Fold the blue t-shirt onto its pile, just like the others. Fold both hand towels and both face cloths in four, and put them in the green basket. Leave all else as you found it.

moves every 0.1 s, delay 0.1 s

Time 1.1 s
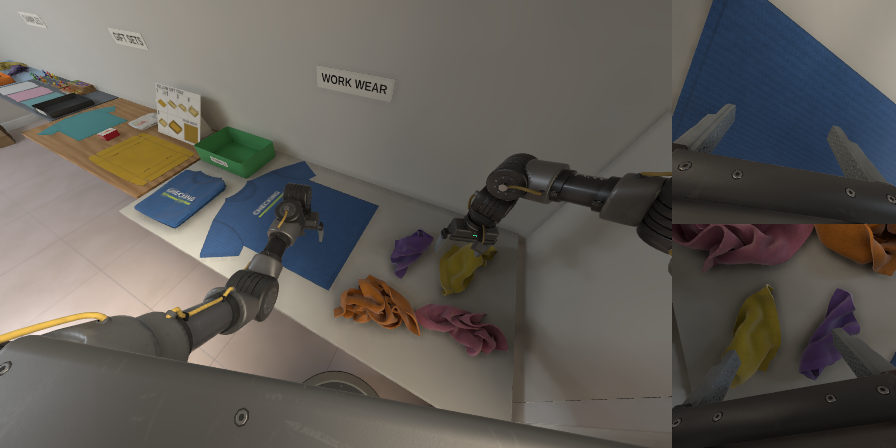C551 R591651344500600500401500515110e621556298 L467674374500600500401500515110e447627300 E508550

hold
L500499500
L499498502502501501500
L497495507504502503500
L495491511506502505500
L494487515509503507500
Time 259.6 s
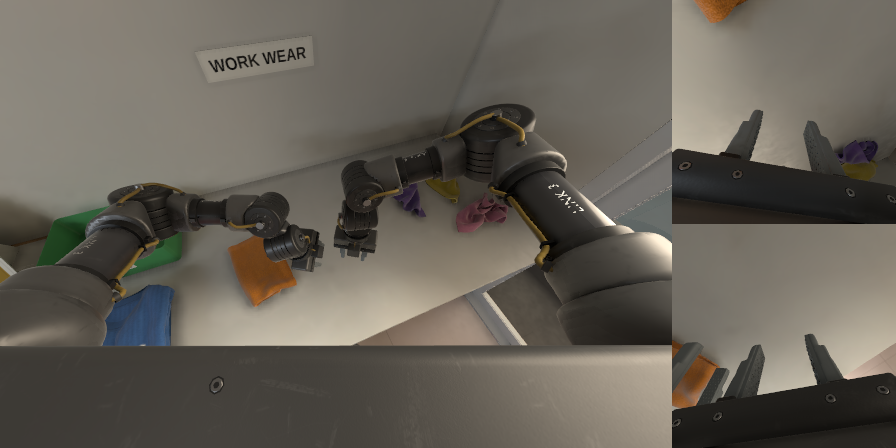C556 R509657324500600500598500482049e563561329 L481662324527592529509468594050e402588317 E500556

L472503475489484504500e503476511
L472501477491484504500e503477510
L471500480492483505500e502478510
L471499483493483505500e503480508
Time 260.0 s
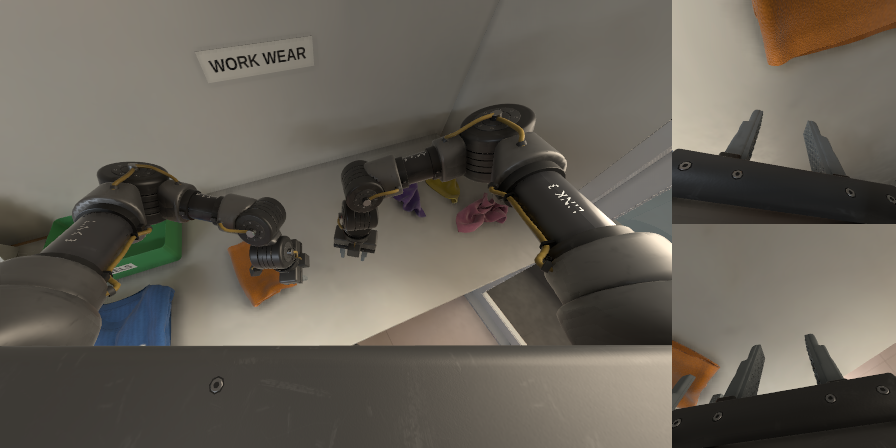C556 R509657324500600500598500482049e563561329 L469663314516596521487481597050e402579321 E500556

L470498485495484505500e502480507
L470497487496484505500e502481506
L471497489496485506500e502482506
L473497491497486505500e503485503
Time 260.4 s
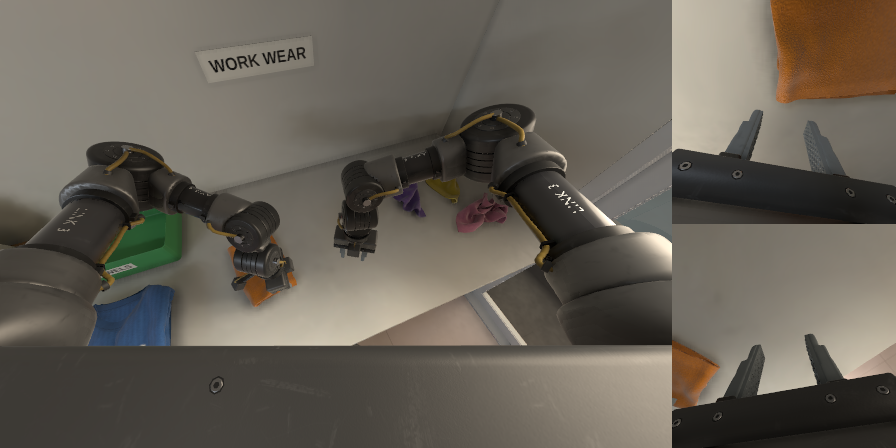C556 R509657324500600500598500482049e563561330 L456662309505598517466485593050e403571323 E500556

L475496492498487505500e503486503
L477496493499488505500e502488504
L479496494499490504500e502488502
L482497495499492504500
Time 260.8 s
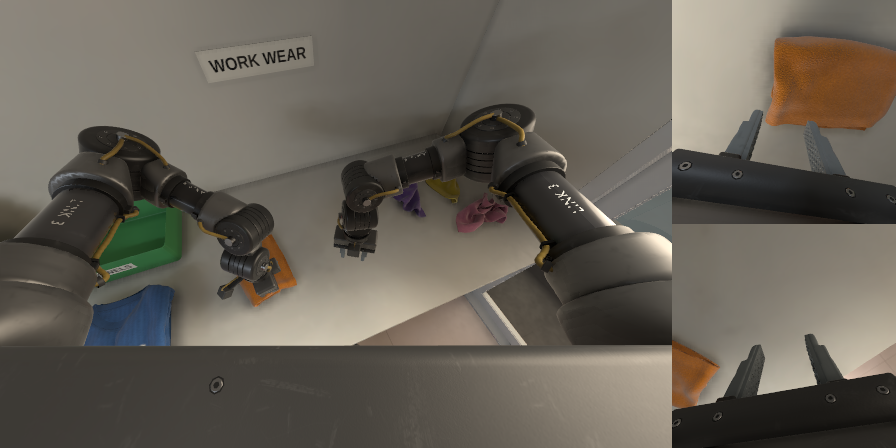C556 R509657324500600500598500482049e563561329 L446661306496599515452484586050e403566325 E500556

L485496496500493503500
L488497497500494503500
L492498498500496502500
L496499499500498501500e501497501
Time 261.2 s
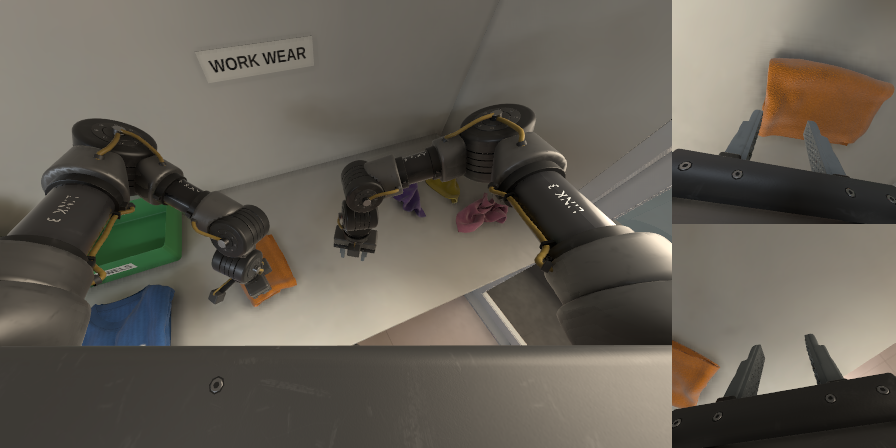C556 R509657324500600500598500482049e563561329 L441660305491598515445483582050e403564325 E500556

Le501497501
hold
hold
hold
L501506501
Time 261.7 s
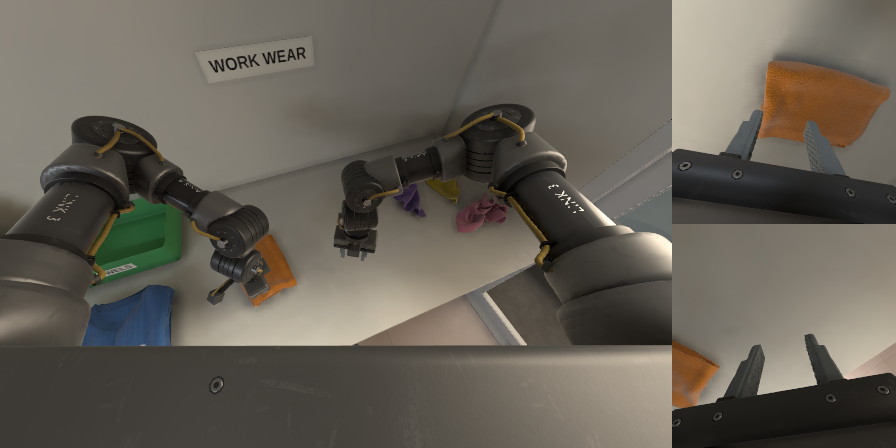C556 R509657324500600500598500482049e563561329 L440659305490598515445482581050e403563325 E500556

L502513503500500500504
L503521504
L503525505500500500507
L503526504
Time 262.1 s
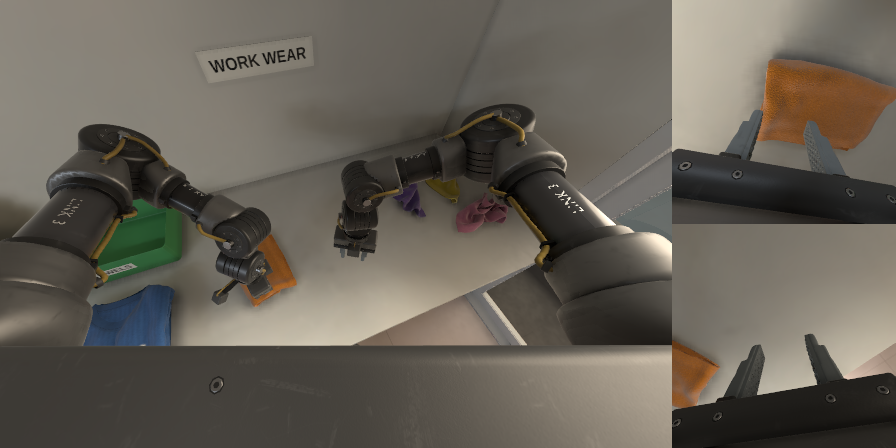C556 R509657324500600500598500482049e563561329 L441666306490598514445483581057e402570324 E500556

L503524503
L502521502
L501519501
L500517500e501510497
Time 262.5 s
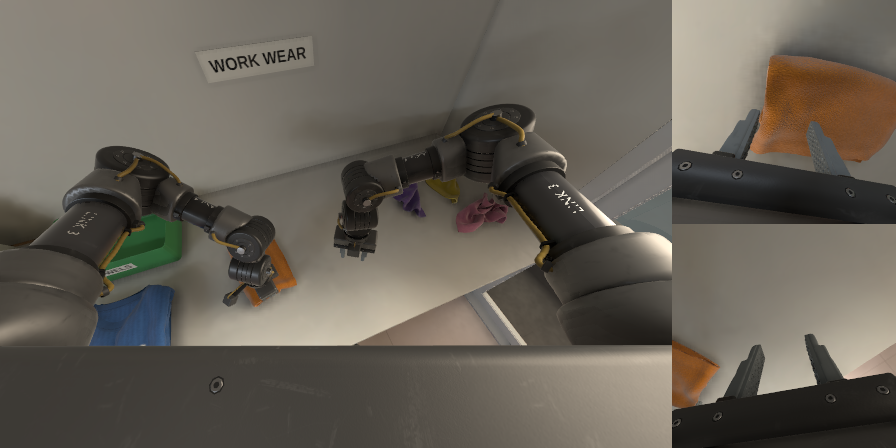C556 R509657324500600500598500482049e563561329 L442676307490598514445482581057e402578321 E500556

L500514500e502507498
L501512500e501509497
L500511499
L500509499
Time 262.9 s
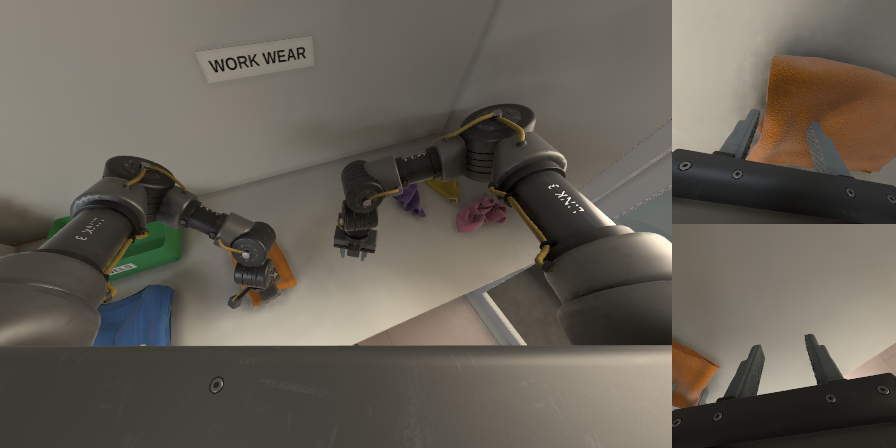C556 R509657324500600500598500482049e563561329 L442682307490598514445482581057e402581320 E500556

L500507500
L500506500
L500505500
L500504500
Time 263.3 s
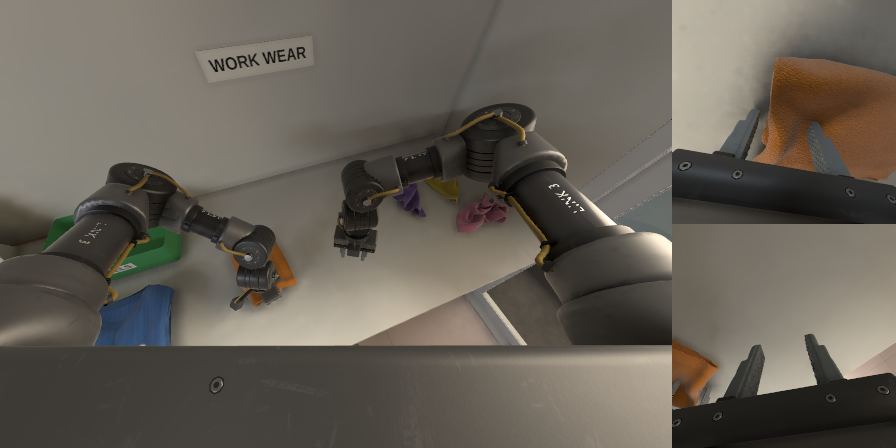C556 R509657324500600500598500482049e563560330 L442684307490598515445482581057e402583319 E500556

L500503500
hold
hold
L500502500500500501495
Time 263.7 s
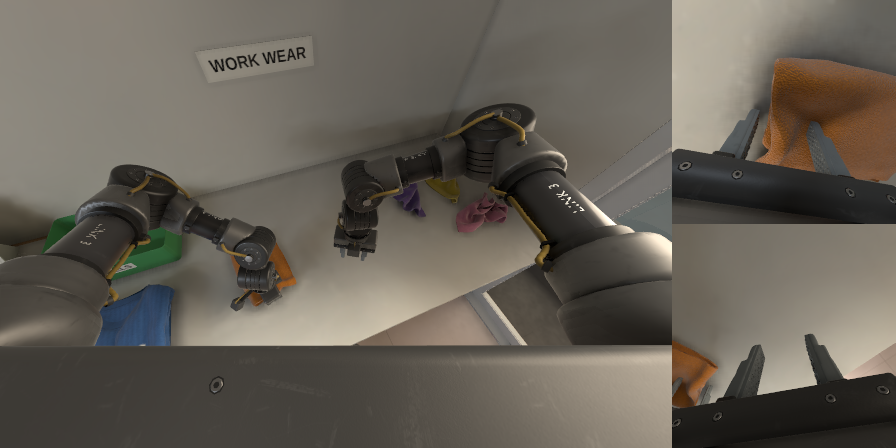C556 R509657324500600500598500482049e563561330 L442685307490598515445482581057e402583319 E500556

L500502500501500501488
L500501500502500501500
L500502500503500502483
L500502499503500502500
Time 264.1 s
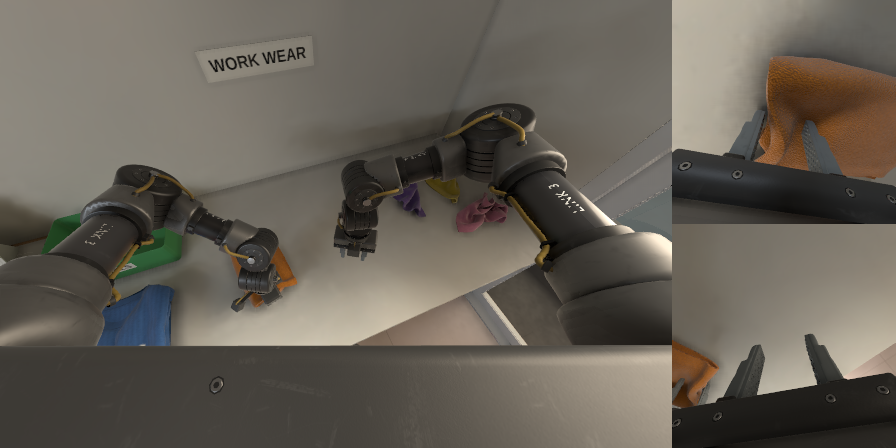C556 R509657324500600500598500482049e563561330 L442685307488597519445478581040e405584320 E500556

L501502499503500502490
L500501498503499503490
L500502498503499503495
L500502498505500504500
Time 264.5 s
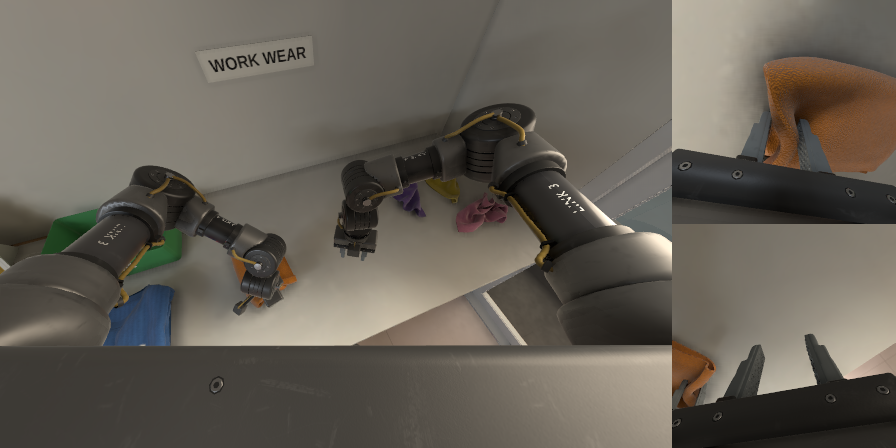C556 R509657324500600500598500482049e563561330 L442685307483596524446471579030e410586321 E500556

L500502498506500504490
L500502498508500505500e539507503
L500502499508500506490e550504502
L501501500507500506490e546503501
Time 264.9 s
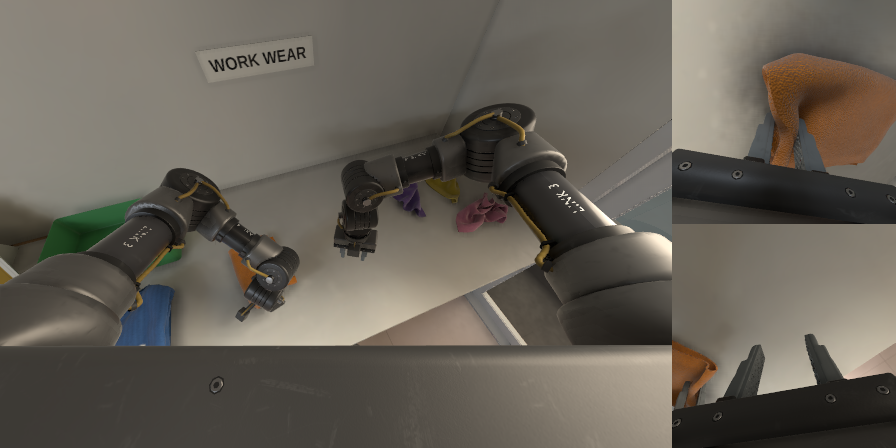C556 R509657324500600500598500482049e563561330 L442685307477591534449459575017e426588322 E500556

L501500500505500504491e535501500
L500501500503500502492e523498501
L500502500501500500493e512497501
L500502501500500500493e504497501
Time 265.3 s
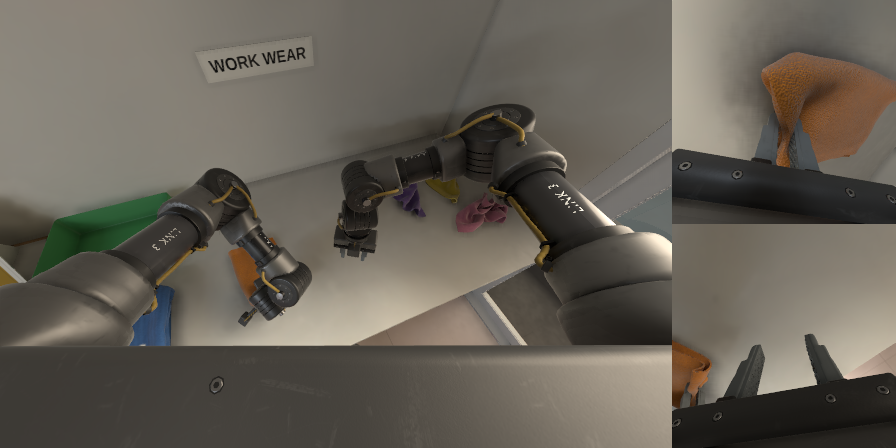C556 R509657324500600500598500482049e563561330 L442684307474588539451453573014e437588322 E500556

L500502501499499500493
L500502500499499500494
L500503500500500499494
L500503500500500499494
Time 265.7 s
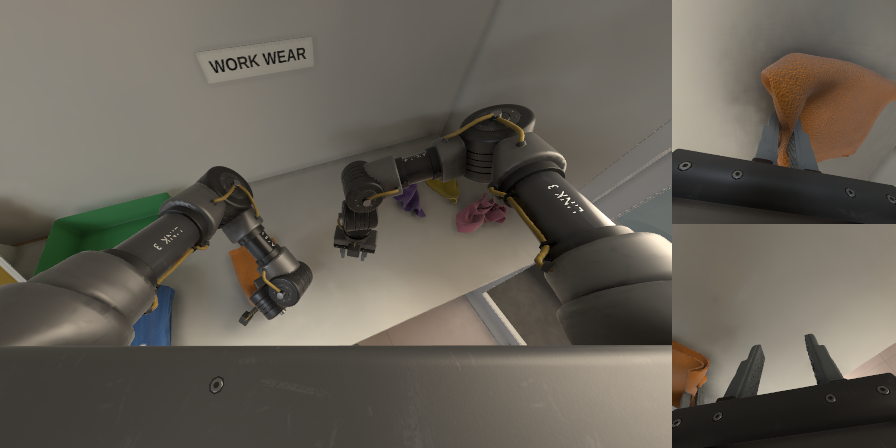C556 R509657324500600500598500482049e563561330 L442684307473588539451453573012e437587323 E500556

hold
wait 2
L500500501
L499496502498500499500
L497491504498500498500
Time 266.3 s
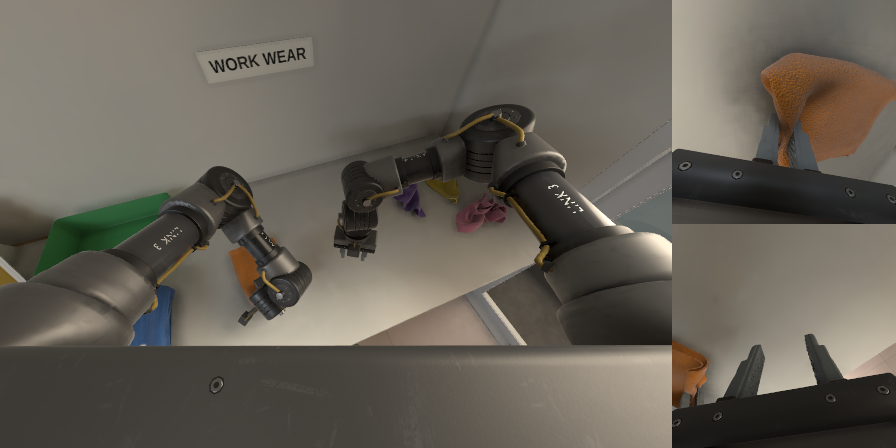C556 R509657324500600500598500482049e563561330 L442684308474588539450453573012e436586323 E500556

L495487506498500498500
L495484506497499498500
L495483506
L495484507498500499500
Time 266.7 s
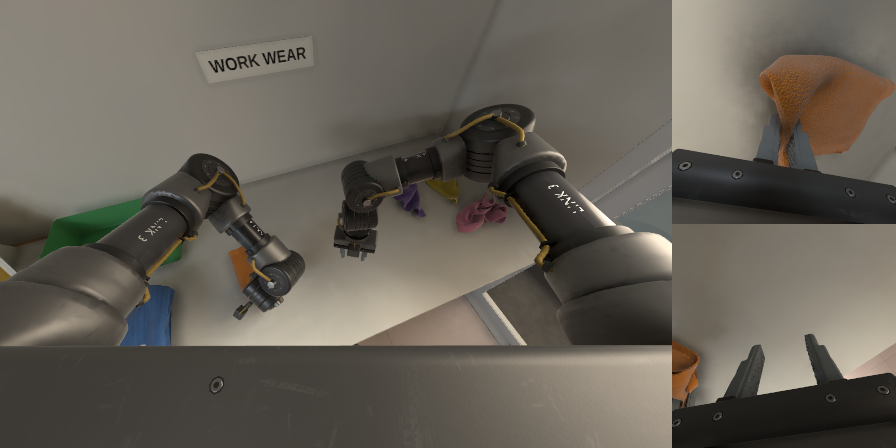C556 R509657324500600500598500482049e563561329 L440678310476591535449458575011e428578326 E500556

L495484507497500498500
L495484507497500498500
L494484507498500498500
L494485507498500499500
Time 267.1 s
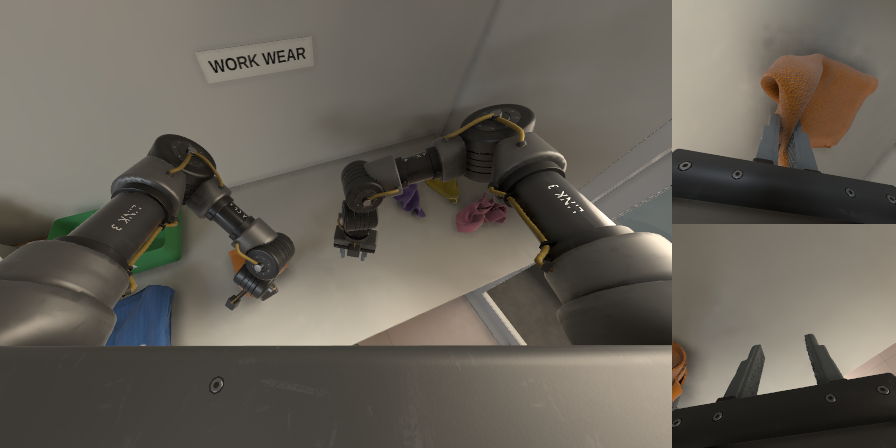C556 R509657324500600500598500482049e563561329 L438671312478592531448462576011e420570327 E500556

L495484507
L495485507e490481503
L494485507499500499500
L493484508
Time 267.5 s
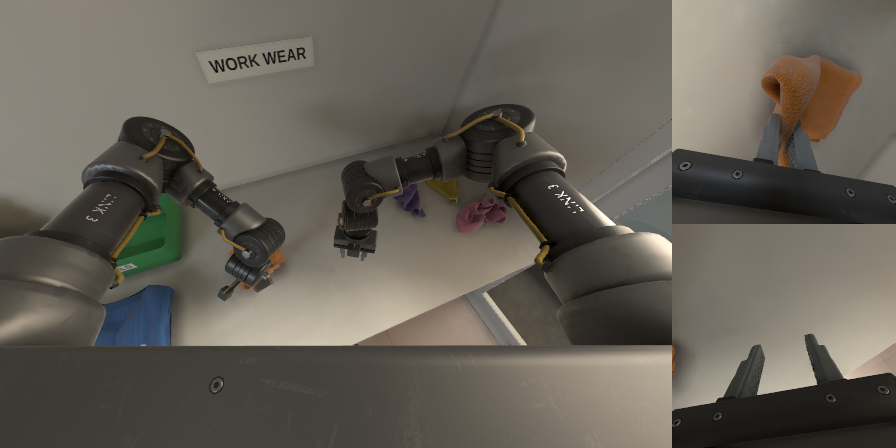C556 R509657324500600500598500482049e563561329 L436665316479593530448463577011e414562328 E500556

L493484508
L494485508
L494485508499500499500
L494485508
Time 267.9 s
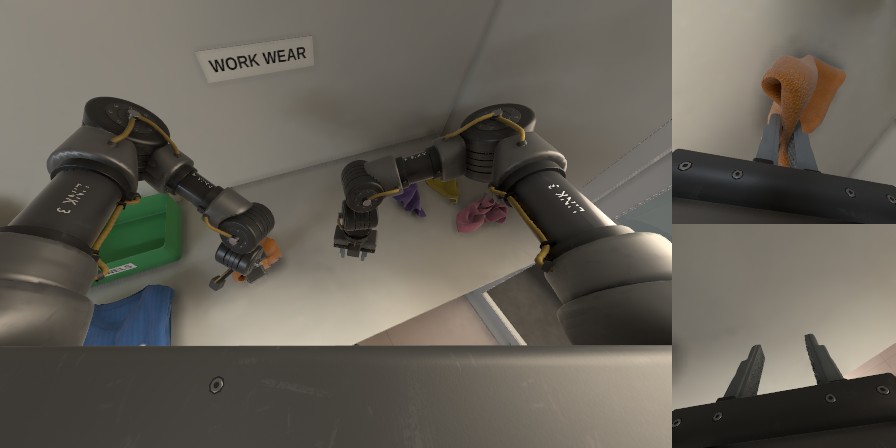C556 R509657324500600500598500482049e563561329 L433658319480593529447464577011e408555327 E500556

L493485508
L494488507499499500500
L496491505
hold
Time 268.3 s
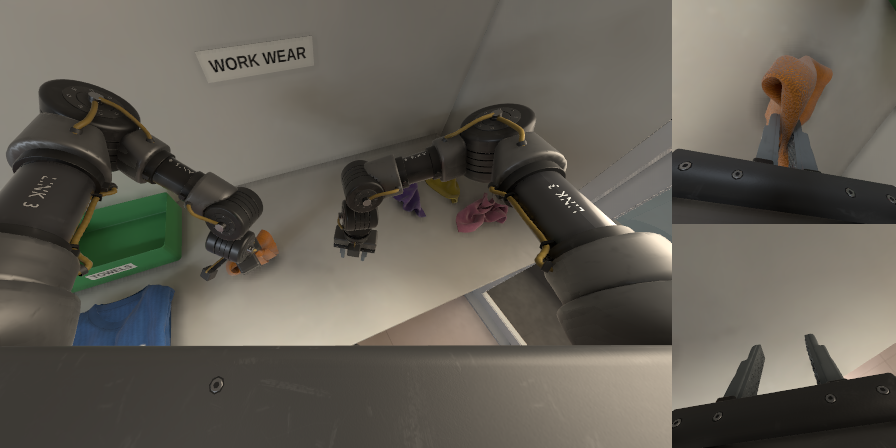C556 R509657324500600500598500482049e563561330 L431653322480594528447466577011e402549326 E500556

hold
L500500500
hold
L499500500500500499500
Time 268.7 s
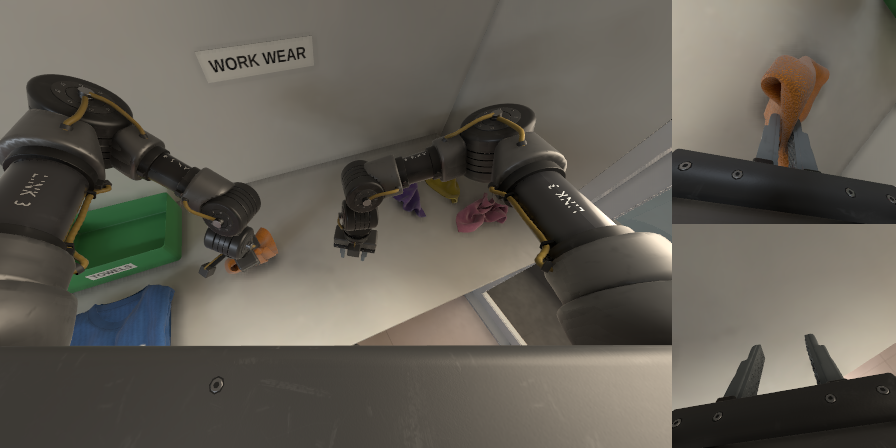C556 R509657324500600500598500482049e563561329 L430652323480594528447466577011e402549326 E500556

hold
L500500499
hold
hold
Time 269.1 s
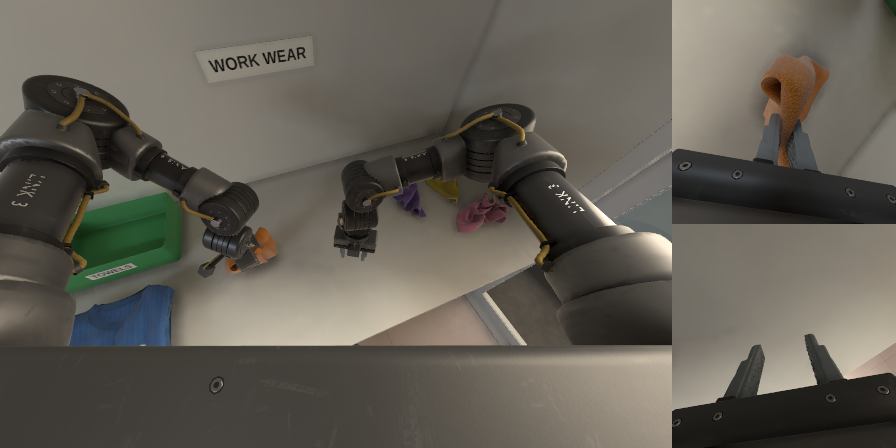C556 R509657324500600500598500482049e563561329 L430652323481594528447466577011e401549325 E500556

L500493502
L498486504500498500500
L496478507500497500500
L494472509501496500500e492472495
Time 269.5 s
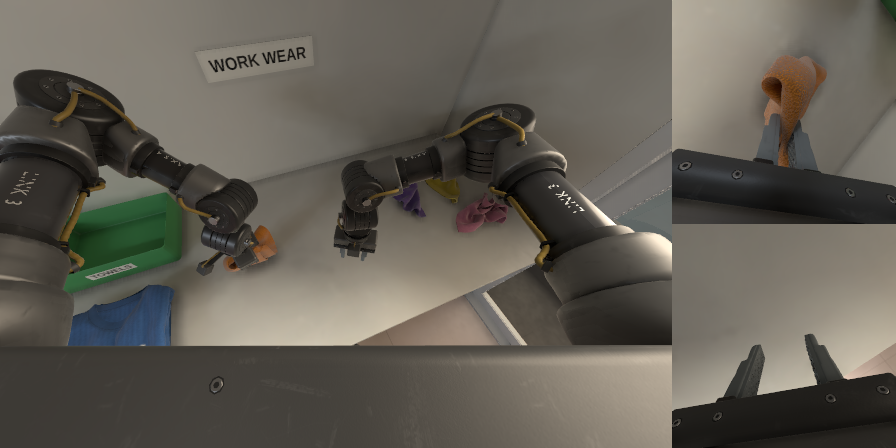C556 R509657324500600500598500482049e563561329 L429648324480594528446466577011e400544325 E500556

L493469510501496500500e490468493
L492470509501496499500e490470491
L491471509501495499500
L490472509501495500500
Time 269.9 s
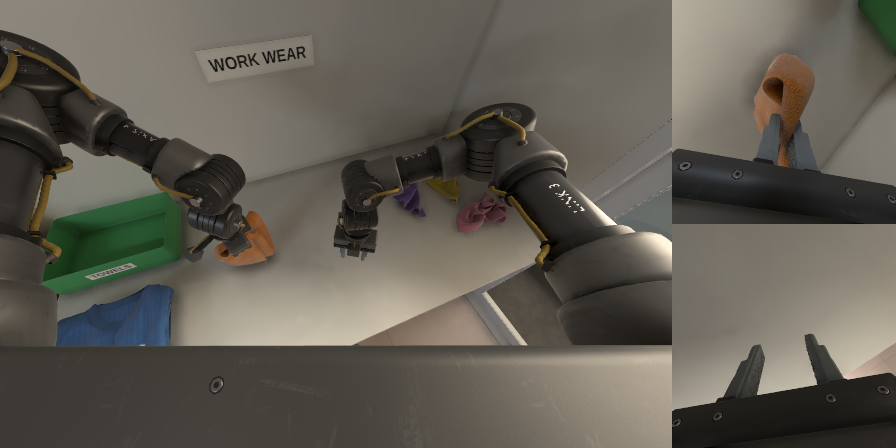C556 R509657324500600500598500482049e563560329 L426636328479594528442465573011e395532321 E500556

L489473508501495500500
L488474509501495500500
L488476508501495499500
L487477508501495499500
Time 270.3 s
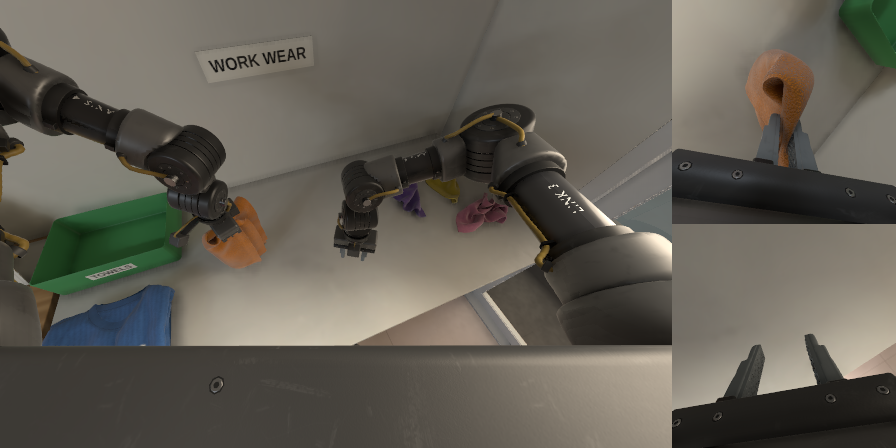C556 R509657324500600500598500482049e563561329 L422625331478593528437464569011e388523316 E500556

L487479508501496500500
L487480509502496500500
L486482508502495500500
L485484508502494500500
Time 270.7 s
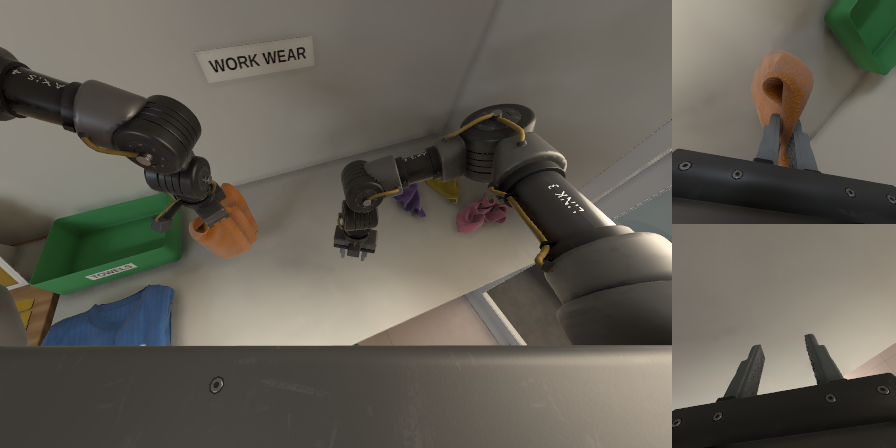C556 R509657324500600500598500482049e563561329 L416616335477593528433464565011e382518310 E500556

L485486508501494500500
L485488508501494500500
L484489508502493501500
L481490507502491501500e493493491
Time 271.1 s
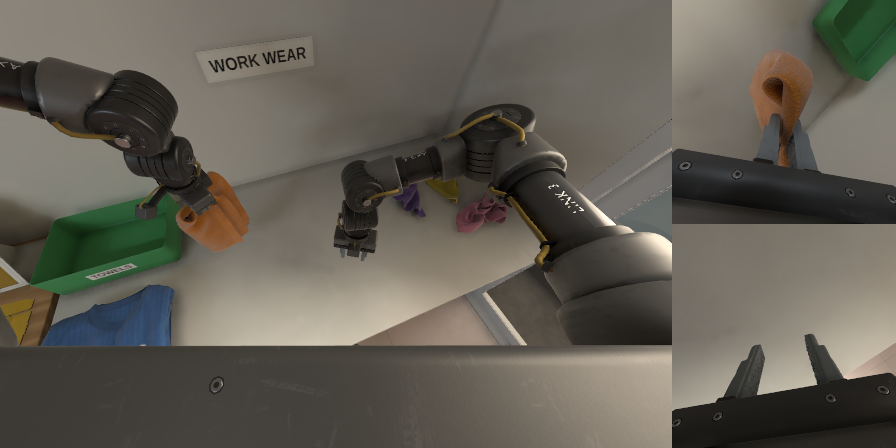C556 R509657324500600500598500482049e563561329 L410611338475593528428463559011e378515306 E500556

L479490507502491501500
L478489507502491501500
L476490506502492501500
L474490505502492501500e491493488
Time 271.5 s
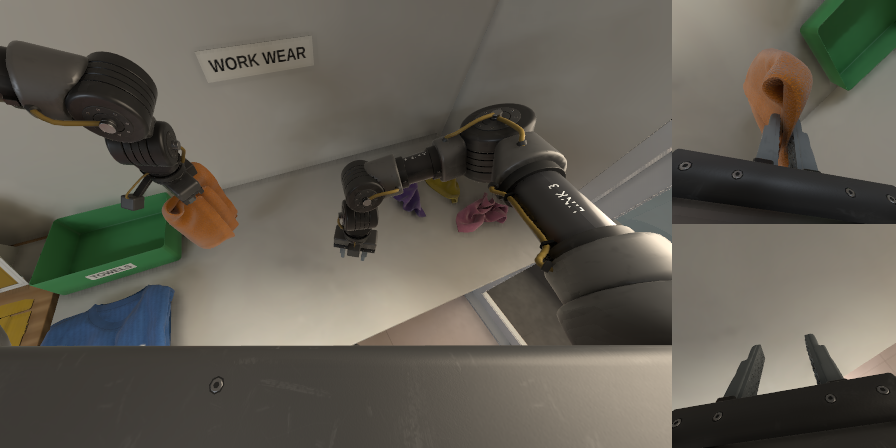C556 R509657324500600500598500482049e563561329 L401606341470592526422461549011e373514301 E500556

L473491505502492501500e493488487
L473491505502492501500e493491488
L472492504502491501500e489498488
L471492504502491501500e488501488
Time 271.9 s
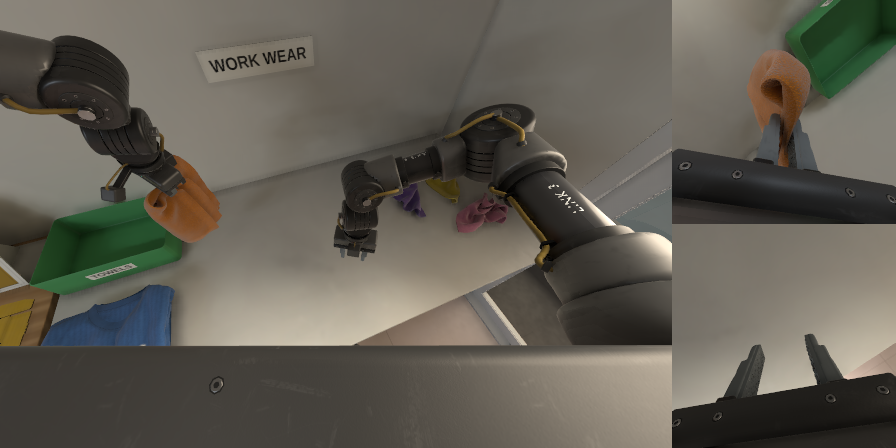C556 R509657324500600500598500482049e563561329 L390603343467591525418459540011e369511296 E500556

L470493504502491501500e488502488
L471494503502492501500e489502489
L482496502502495501500
L494497501
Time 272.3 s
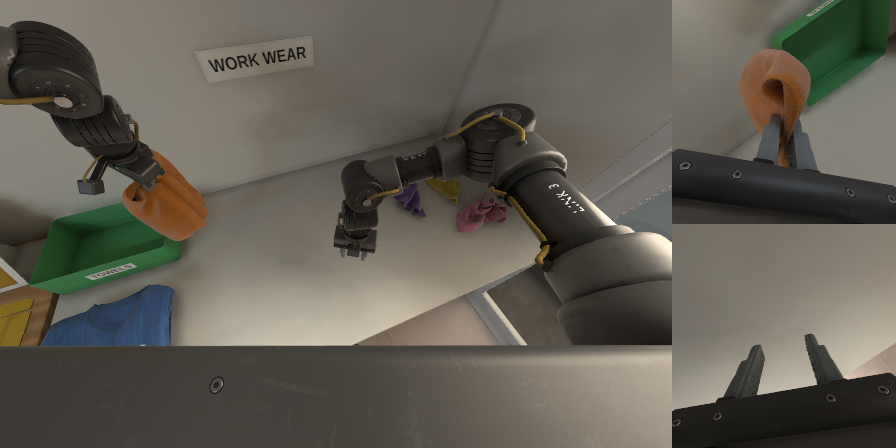C556 R509657324500600500598500482049e563560329 L378600345463590523414458530011e365511291 E500556

hold
hold
hold
L488498501501496500500
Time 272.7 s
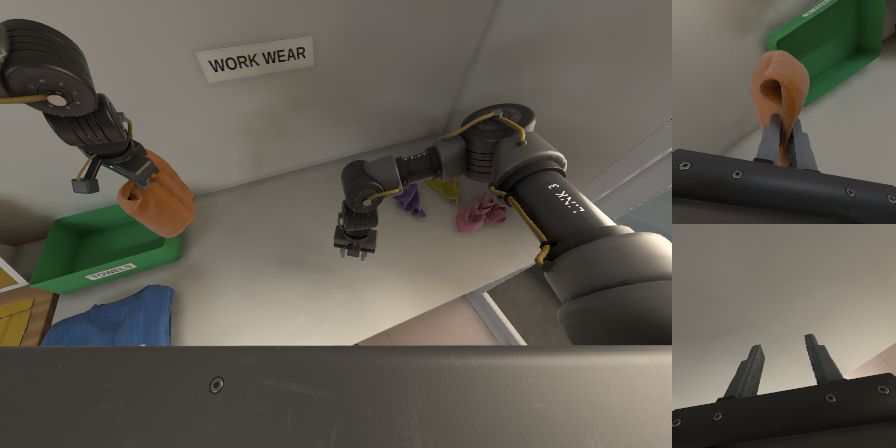C556 R509657324500600500598500482049e563561329 L377600345463590524415457529011e365511291 E500556

L475496502502493501500
L469496502502491501500
L470497502502491501500
L471497502502492501500
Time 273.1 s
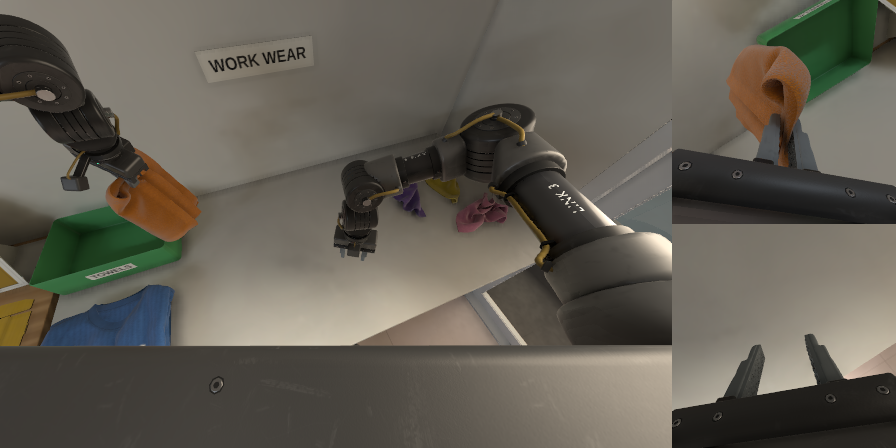C556 R509657324500600500598500482049e563561330 L368599346460589521413456521011e361513288 E500556

L472497502502492501500e494502493
L473498501502492501500
L473499501502493501500
L473500501502493501500
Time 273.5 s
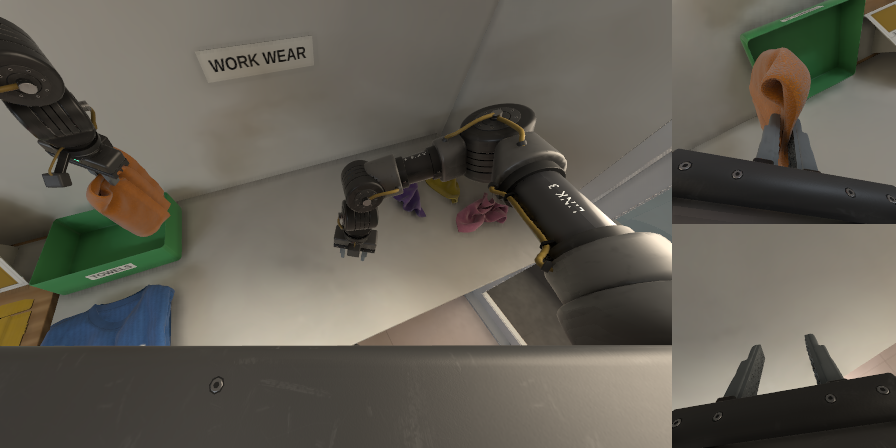C556 R509657324500600500598500482049e563561329 L356598347457588519412455511011e358515285 E500556

L473500501502493501500
L473500500502494501500
L473499500502494501500
L473499500502493501500e496503496
